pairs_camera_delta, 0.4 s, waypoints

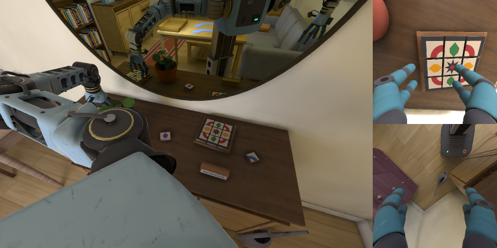R 427 358 167, 0 64 77, -53 -65 54, 112, tips 19 -66 131, 19 66 131, -19 66 131, -19 -66 131. L -423 -69 737, -14 61 78, -99 -10 -10, 73, tips 19 45 131, 19 -44 131, -19 -44 131, -19 44 131. Base. Head 58 50. Camera 589, 0 -64 -77

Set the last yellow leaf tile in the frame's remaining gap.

R: position x=+0 y=+1 z=-1 rotation rx=+0.1 ry=+0.0 rz=+0.0 thumb thumb_x=+0 thumb_y=+0 thumb_z=+0 index index_x=+0 index_y=+0 index_z=+0 middle middle_x=+0 middle_y=+0 middle_z=+0 ring ring_x=+0 ring_y=+0 ring_z=+0 | L: position x=-48 y=-50 z=-85 rotation rx=-1.6 ry=+5.8 rz=-5.1 grip=+2 thumb thumb_x=+0 thumb_y=+1 thumb_z=+0 index index_x=+0 index_y=-1 index_z=+0 middle middle_x=+0 middle_y=-1 middle_z=+0 ring ring_x=+0 ring_y=+1 ring_z=+0 | base forward=+1 left=-1 turn_left=+0.0 | head pan=-0.1 tilt=+0.0
